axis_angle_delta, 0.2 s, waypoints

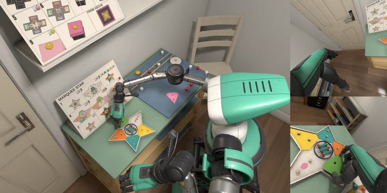R 626 -58 43, 0 -3 -100, -8 100 -3, 40, tips 16 11 116, 15 87 119, 6 45 65, -10 41 58, -22 41 53. L 382 371 427, 0 0 -100, -99 -16 0, 96, tips 15 12 123, 21 -106 124, 4 -106 125, -13 -107 122, -28 -104 102. Base. Camera 316 586 1158, 15 -61 -78, -97 -23 0

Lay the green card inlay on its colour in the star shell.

right position: -0.7 -1.1 0.0; rotation: 0.01 -0.02 -1.00 0.7; gripper: 2.5; thumb: 0.0 0.4 -0.1; index: 0.1 -0.8 0.0; middle: 0.0 -0.1 0.0; ring: 0.0 0.0 0.0; little: 0.1 -0.1 0.0
left position: 0.0 0.0 0.0
base: 0.6 0.2 0.6
